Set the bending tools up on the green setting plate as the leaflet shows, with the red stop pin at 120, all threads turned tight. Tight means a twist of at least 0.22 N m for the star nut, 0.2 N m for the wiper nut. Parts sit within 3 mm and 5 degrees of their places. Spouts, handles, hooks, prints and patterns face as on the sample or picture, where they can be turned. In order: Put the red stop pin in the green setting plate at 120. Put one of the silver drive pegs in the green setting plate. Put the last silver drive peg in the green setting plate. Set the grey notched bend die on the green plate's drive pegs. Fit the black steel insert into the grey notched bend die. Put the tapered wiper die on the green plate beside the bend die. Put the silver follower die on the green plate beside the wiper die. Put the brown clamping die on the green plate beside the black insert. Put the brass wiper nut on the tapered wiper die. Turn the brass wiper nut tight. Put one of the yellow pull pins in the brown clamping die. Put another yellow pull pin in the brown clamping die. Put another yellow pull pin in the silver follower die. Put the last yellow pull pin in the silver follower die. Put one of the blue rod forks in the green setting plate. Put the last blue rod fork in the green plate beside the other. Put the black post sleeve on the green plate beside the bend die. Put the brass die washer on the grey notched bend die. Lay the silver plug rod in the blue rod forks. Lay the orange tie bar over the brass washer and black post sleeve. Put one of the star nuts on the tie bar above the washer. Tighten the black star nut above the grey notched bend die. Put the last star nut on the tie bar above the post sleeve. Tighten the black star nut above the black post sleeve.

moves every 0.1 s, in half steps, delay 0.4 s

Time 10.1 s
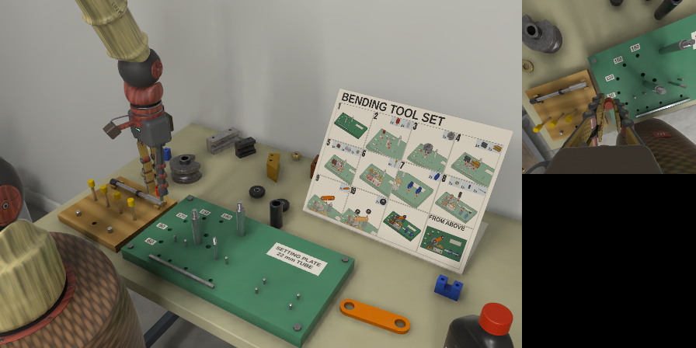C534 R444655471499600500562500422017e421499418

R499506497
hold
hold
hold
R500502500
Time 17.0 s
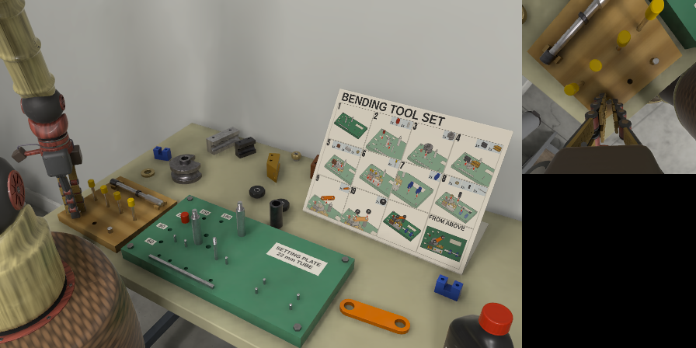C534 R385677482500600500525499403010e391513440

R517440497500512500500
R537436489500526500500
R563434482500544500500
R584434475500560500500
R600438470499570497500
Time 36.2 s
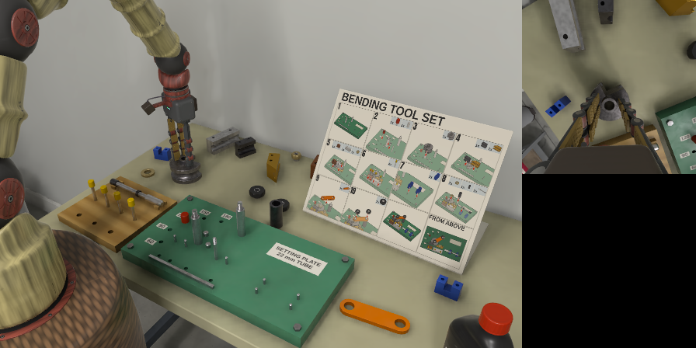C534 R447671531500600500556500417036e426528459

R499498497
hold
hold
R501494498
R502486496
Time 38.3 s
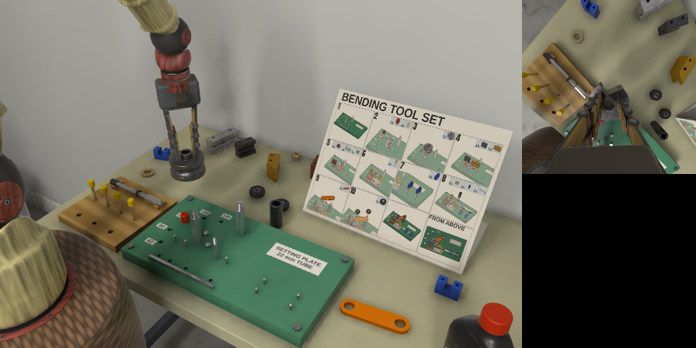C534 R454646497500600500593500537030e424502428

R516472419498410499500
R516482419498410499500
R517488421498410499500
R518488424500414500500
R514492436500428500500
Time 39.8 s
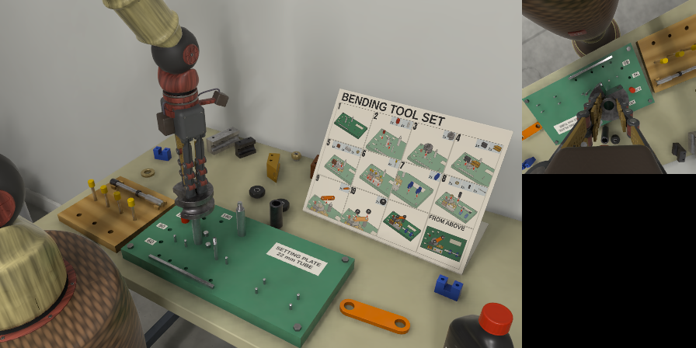C534 R463639453500600500445500584030e420491399

R498492495502500496500
R500496496
R499498497
R499498497
R499498497
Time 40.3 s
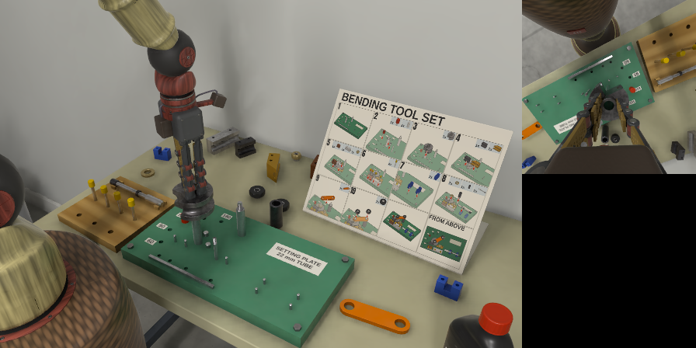C534 R463640452501600501445500584030e420491398

R500500496
R500502496
R499500497
R499500497
R499500497
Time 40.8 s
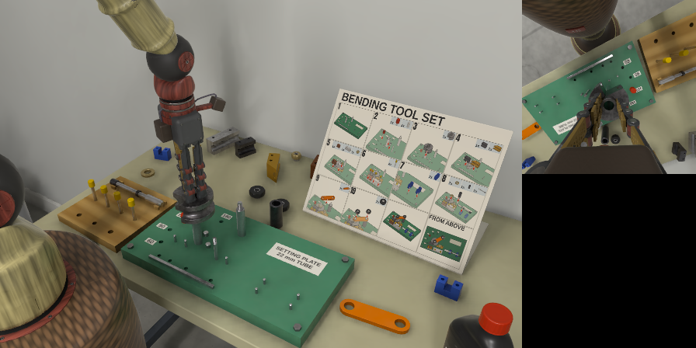C534 R463642452502600502445500584030e420492399

R499500497
R499498497
R500500496
R500502496
R499504497
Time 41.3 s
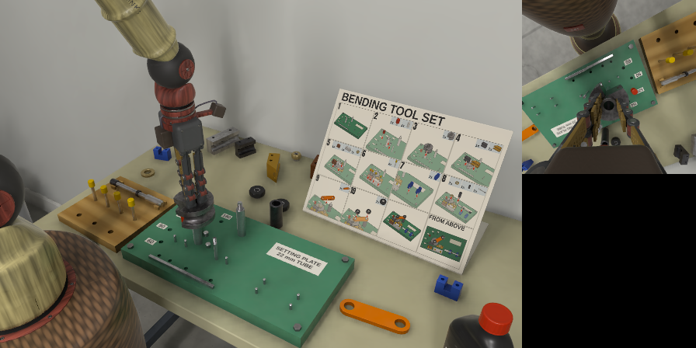C534 R462646452502600502445500584030e422493401

R501498498
R501492498e513498515
Re510496512
hold
hold
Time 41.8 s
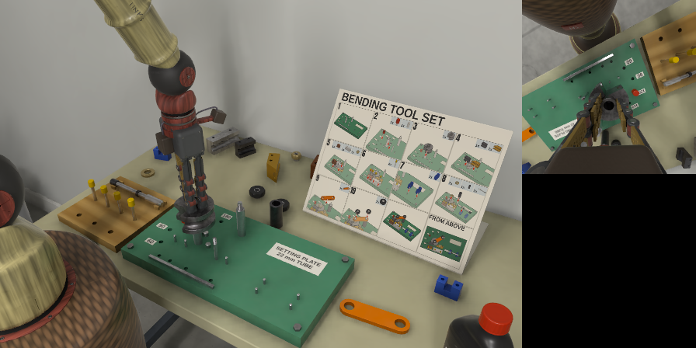C534 R462649452502600502445500584030e424494404

R499500497
R499512497
R500522496
R499520497
R499520497
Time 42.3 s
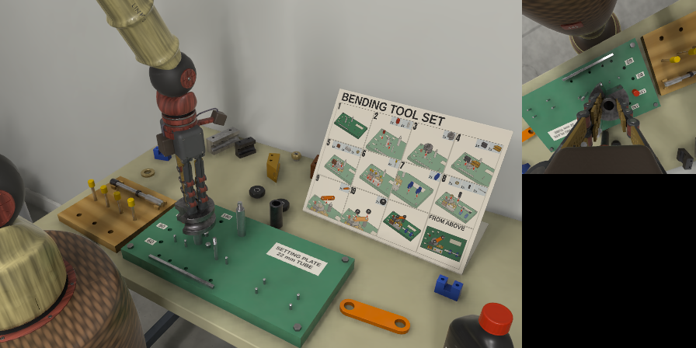C534 R463649452502600502445500584030e425494405

R500518496
R500512496
R500506496
R500502496
R498498495
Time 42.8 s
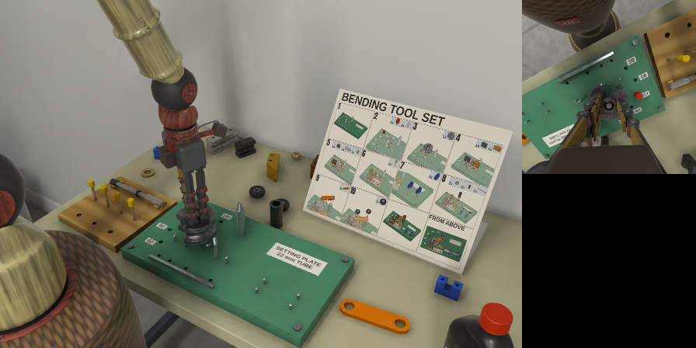C534 R463658452502600502445500584030e429498411

R498498495
R500498496
R500498496
R500496496
hold
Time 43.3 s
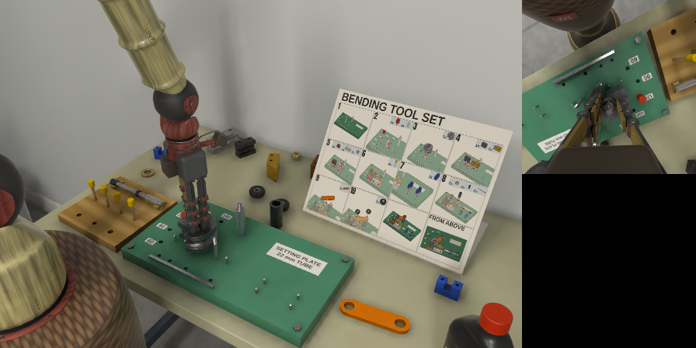C534 R463662452502600502445500584030e431500413

hold
hold
R500498496500500500510
R500498496500500500509
hold
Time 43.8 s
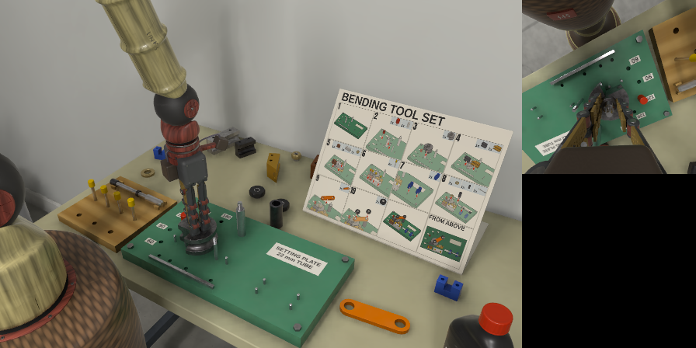C534 R463664452502600502445500584030e432501414

hold
R498498495
hold
hold
hold
hold
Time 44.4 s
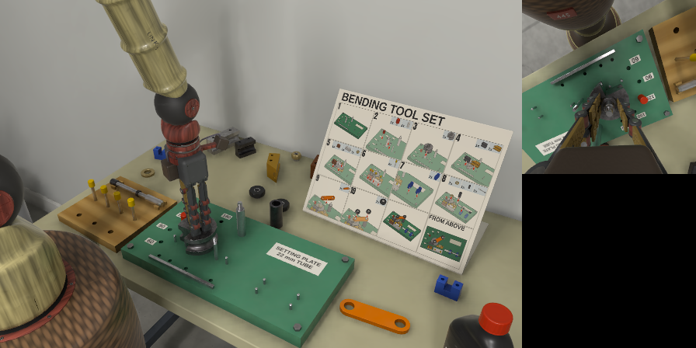C534 R463664452502600502445500584038e432501414

hold
hold
hold
hold
R499488497
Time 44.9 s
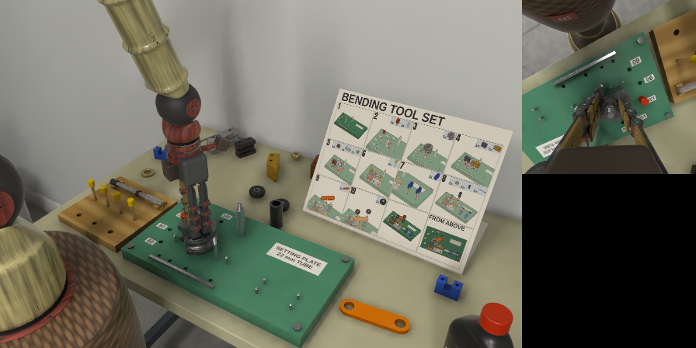C534 R463664452501600501445500584039e433502415

R496476498
R497454501
R499436506
R504432524
R508440547
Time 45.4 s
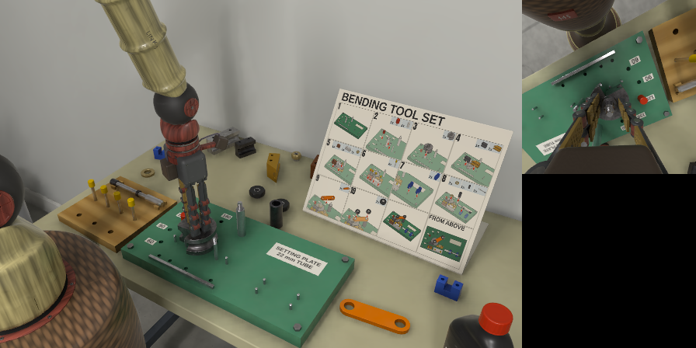C534 R462662452502600502445500584039e432501414

R513462576501500498500
R519484597
R517502605503500499500
R518508607504500497500
R518514607
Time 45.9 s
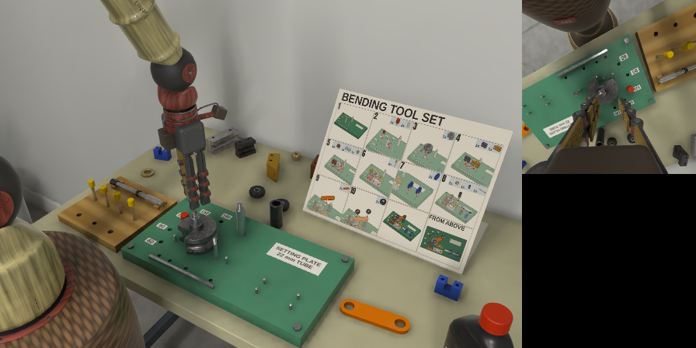C534 R463648459503600502445500584039e425495408

R518516607504500497500
R518520607504500497500
R518520607504500496500
R518520607
R520520608506500496500
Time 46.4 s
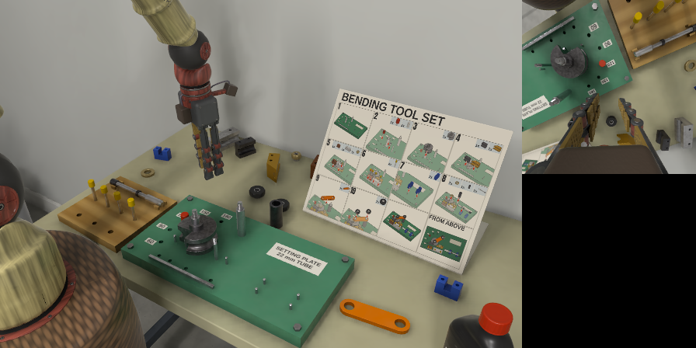C534 R468650488505600502446500584039e430502424

R519522606
R519520606
R520518608504500497500
R520520608504500496500
R518520598504500496500
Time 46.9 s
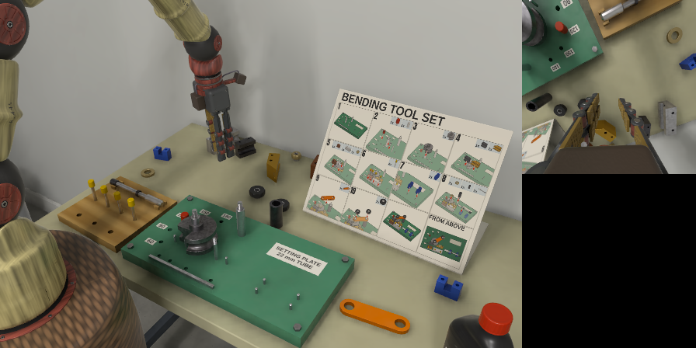C534 R474657520507600504446500584039e435518447

R515520586
R510516561
R506516532504498497500
R504508511
R500504500503500499500
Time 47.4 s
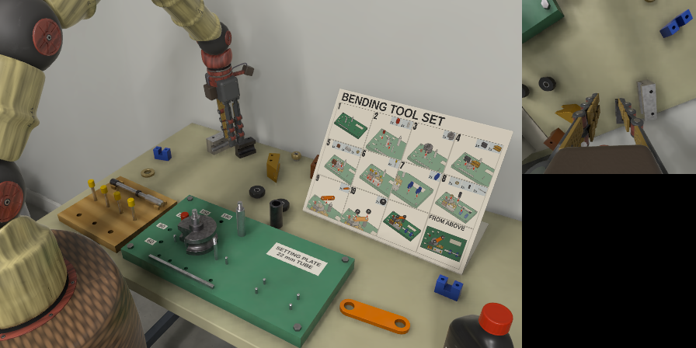C534 R479662546509599505446501584039e438532460

hold
hold
R501496498
hold
hold
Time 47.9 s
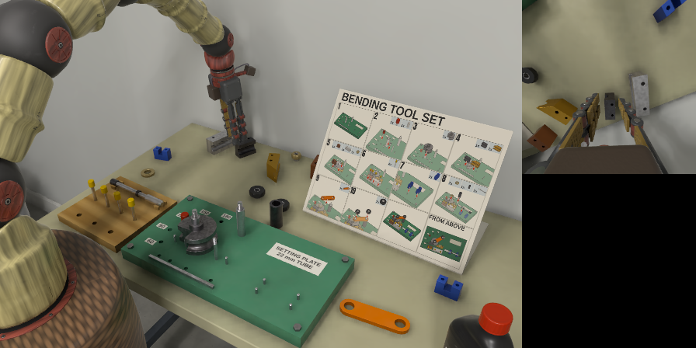C534 R480666553510599506445500584039e438541466

R503500499
R504506500
R506518501
R507528504
R506534501
R503530499502500501461
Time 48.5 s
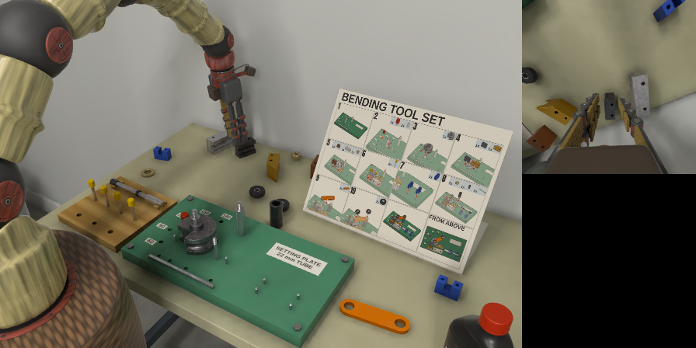C534 R480666553510599507445500584039e439541466

R500520496
R499510497
R499500497501500498500
hold
R499496497
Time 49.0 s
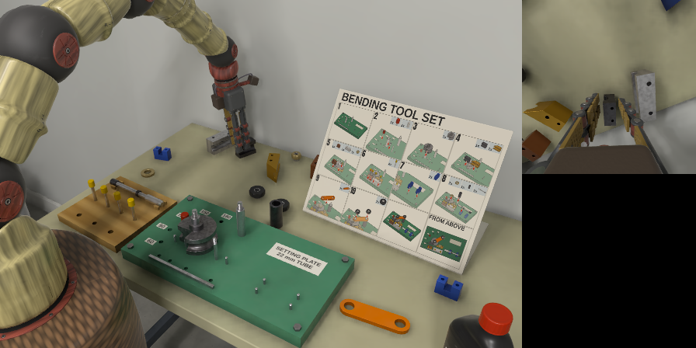C534 R482674554510599506445500584039e440547469

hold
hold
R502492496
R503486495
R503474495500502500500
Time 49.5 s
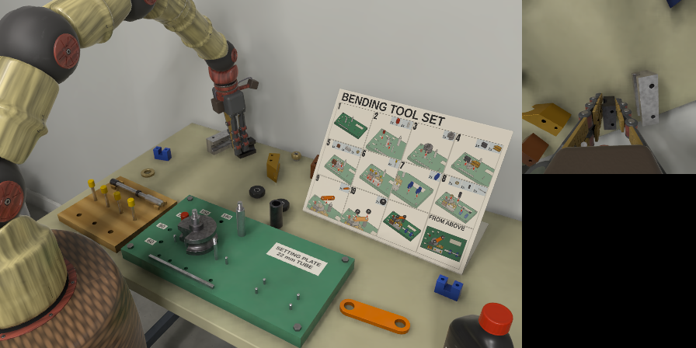C534 R482676554510599507445500584025e440548469

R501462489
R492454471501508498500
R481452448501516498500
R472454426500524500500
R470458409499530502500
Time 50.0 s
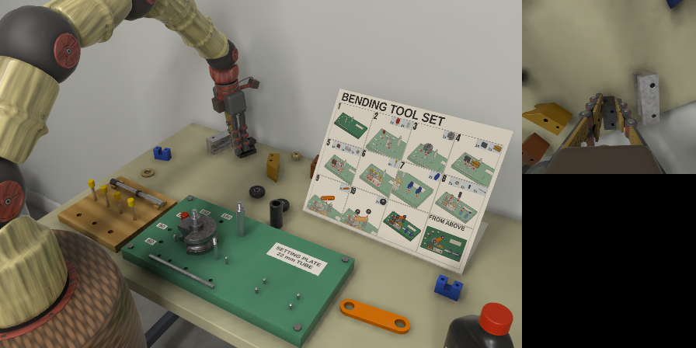C534 R482674554510599506446500584025e440545468

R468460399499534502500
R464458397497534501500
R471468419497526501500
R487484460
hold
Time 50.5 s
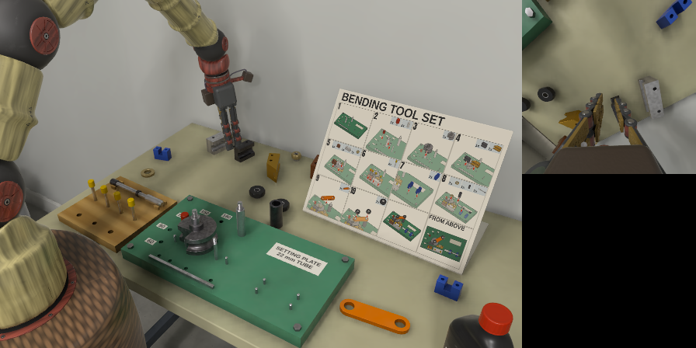C534 R477664539512599506460499592021e436530459

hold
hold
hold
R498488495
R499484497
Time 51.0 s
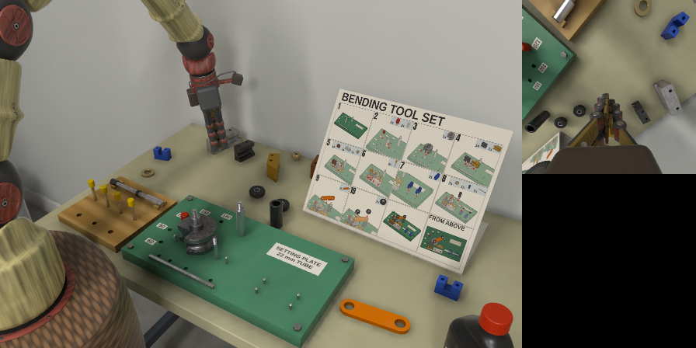C534 R471658524512599504477499597000e432520449

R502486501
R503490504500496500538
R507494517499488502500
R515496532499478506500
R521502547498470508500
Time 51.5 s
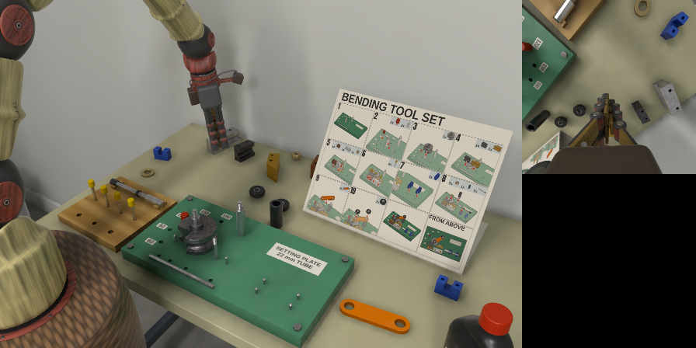C534 R472657524512599503477500597000e432519449

R525508557498464508500
R523520561496462507500
R524526559496462507500
R523532552497466505500
R521530544499470506500
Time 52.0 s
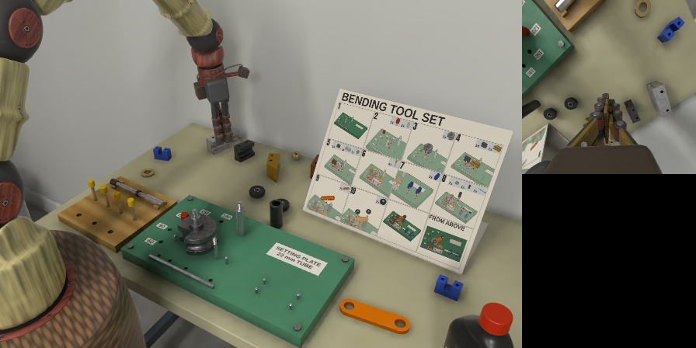C534 R475656531508600503463500593000e435523453

R513522529500480504500
R506510514502490501500
R501500503501496498500
R499496497
hold
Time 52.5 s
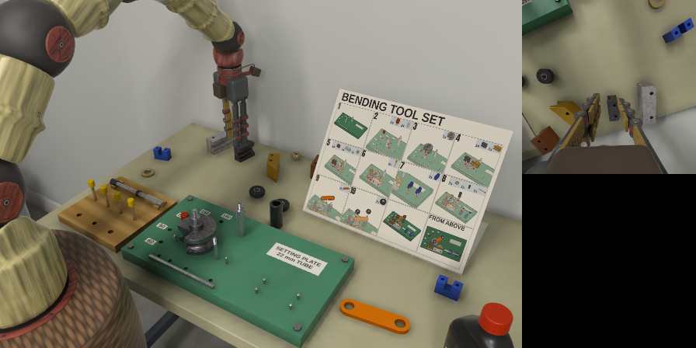C534 R481664547501600500435500576038e442540464

hold
R501502498
R501508498
R499518497
R499528497
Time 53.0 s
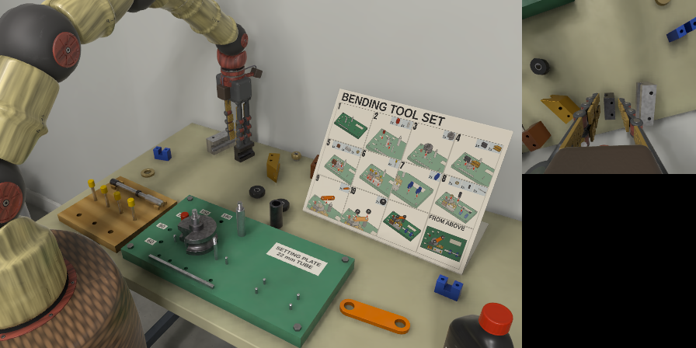C534 R482666549500600500432500573038e443543466

R499532497
R499530497502500501462
R498522495
R500512496
hold
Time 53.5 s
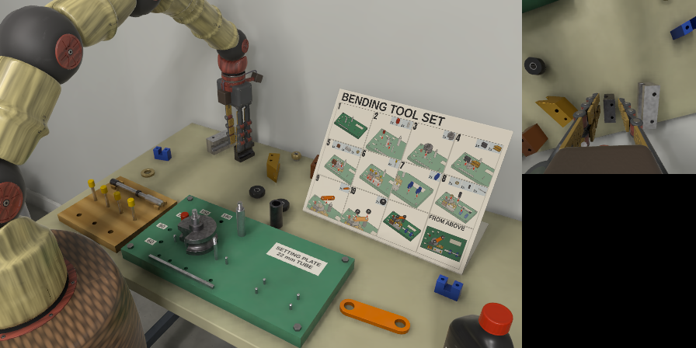C534 R482670549500600500432500573038e444546467

R499496497
hold
hold
hold
hold
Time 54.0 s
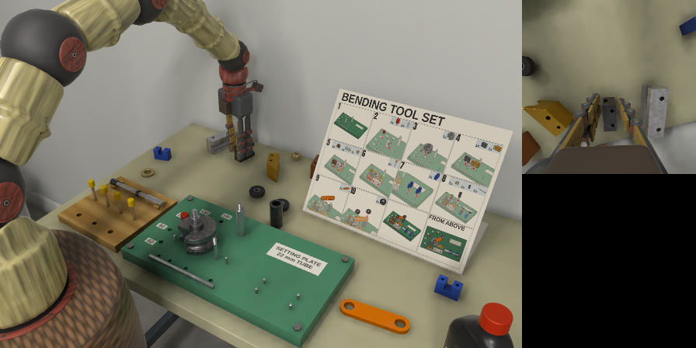C534 R482676549500600501432499573032e444549468

hold
hold
R499492497
R501488498
R501484498
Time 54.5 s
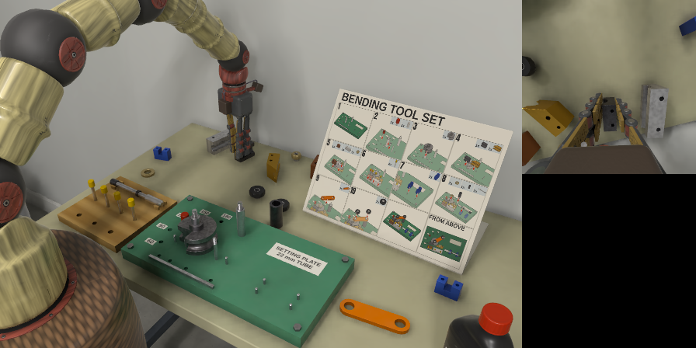C534 R482676549500600501432499573025e444549468

R501484498
R501486498
hold
R501488498
hold
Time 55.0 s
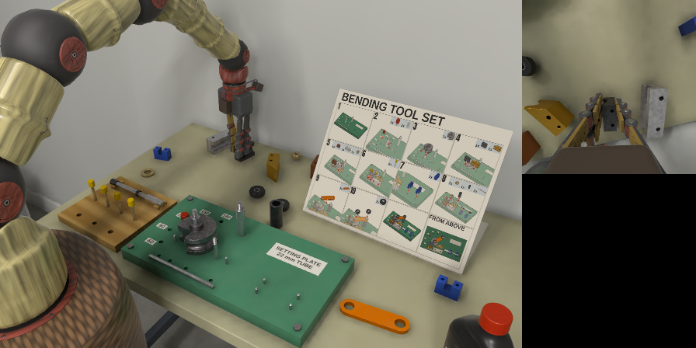C534 R482675549500600500432499573025e444549468

hold
hold
hold
R499490497
R499484497
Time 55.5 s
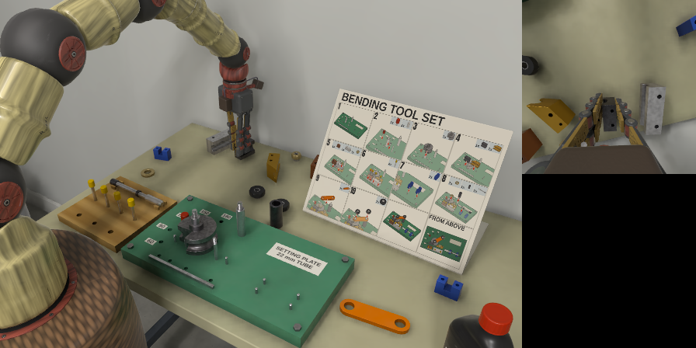C534 R482674549500600501432499573025e444548468

R498472495501502498500
R497464487501504498500
R490456470500510500500
R482452451500518500500
R474452427500528500500
R469454411500534500500
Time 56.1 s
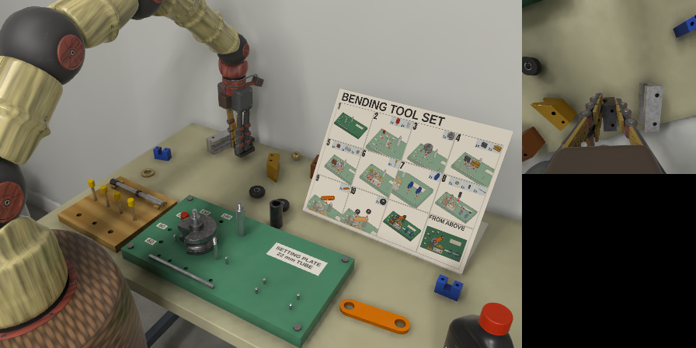C534 R482670548500600501433500574025e443545466

R467454405500536500500
R465454404499536502500
R465454404497538501500
R466454403497538501500
R466454403497538501500
